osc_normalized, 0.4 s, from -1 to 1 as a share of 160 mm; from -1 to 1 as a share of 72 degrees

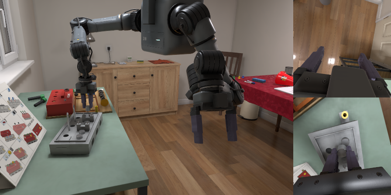R 394 -132 114, 0 0 -100, -87 50 0, 25. L 221 595 227, 16 42 -90, 98 -19 9, 94. Base. Camera 634 980 511, -45 -84 -31, -88 47 1

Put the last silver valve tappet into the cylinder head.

[0.025, 0.210, -0.157, 0.002, 0.006, 0.048, 0.60, 0.000, 0.000, 0.000, 0.000, 0.000, 0.000, -1.00, 0.000, 0.000, 0.000]
